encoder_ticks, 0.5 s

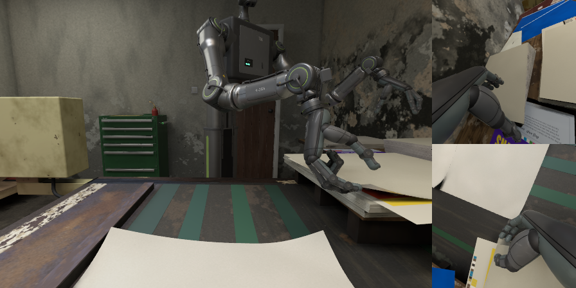R joints 32 28 65 21 -74 145, 800 -494 170, 79 25 -55, -37 -52 -77, 40, tips 18 26 148, 28 84 149, 7 84 149, -12 48 79, -26 47 71. L joints 34 14 98 10 -94 11, 729 265 295, 0 0 -100, -100 0 0, 114, tips 18 13 147, 25 -124 148, 5 -124 149, -15 -125 145, -33 -123 122. Torso joints 883. Camera 923 -1018 306, -72 67 -16, 68 73 0
2410,2371,2790,2287,1210,3693,40,18,26,148,28,84,149,7,84,149,-12,48,79,-26,47,71,2435,2205,3168,2164,978,2173,114,18,13,147,25,-124,148,5,-124,149,-15,-125,145,-33,-123,122,883

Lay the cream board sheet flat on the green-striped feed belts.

2416,2327,2813,2239,1189,3720,24,18,33,148,28,74,149,7,74,149,-12,48,78,-25,47,71,2435,2205,3169,2164,978,2173,114,18,13,147,25,-124,148,5,-124,149,-15,-125,145,-33,-123,122,883
